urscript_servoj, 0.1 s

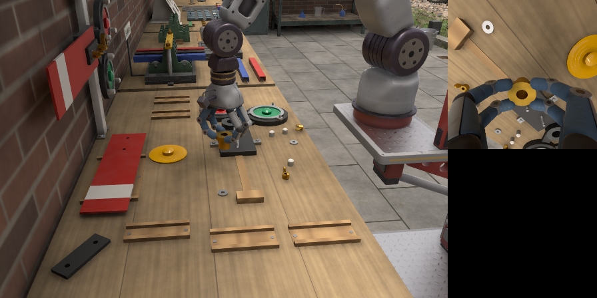R joints -14 29 117 0 35 53, 753 116 79, -1 0 -100, 77 -64 -1, 25, tips 18 -21 131, 18 20 131, -18 19 131, -18 -20 131. Torso joints 404. Base. Camera 833 1012 522, -8 -88 -47, -100 9 -1
servoj([-0.2410, 0.4991, 2.0367, 0.0066, 0.6129, 0.9303])
rq_move(205)
set_thumb([0.018, -0.021, 0.131])
set_index([0.018, 0.020, 0.131])
set_middle([-0.018, 0.019, 0.131])
set_ring([-0.018, -0.020, 0.131])
set_torso([0.404])
set_base([0.000, 0.000, 0.0000])

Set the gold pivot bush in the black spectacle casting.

servoj([-0.1417, 0.4598, 2.0954, 0.0007, 0.5954, 0.8360])
rq_move(235)
set_thumb([0.018, -0.016, 0.128])
set_index([0.018, 0.008, 0.126])
set_middle([-0.018, 0.008, 0.125])
set_ring([-0.018, -0.007, 0.125])
set_base([0.000, 0.000, 0.0002])
